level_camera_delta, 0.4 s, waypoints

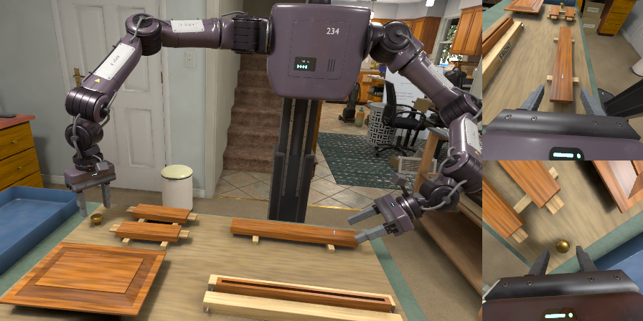R -376 430 698, 0 100 0, -63 0 -77, 52. L 325 429 648, -81 58 10, 12 0 99, 72. Base. Camera 495, 2 36 93, 100 -5 0

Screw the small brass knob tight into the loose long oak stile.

R499517499 L500500500 B500500500
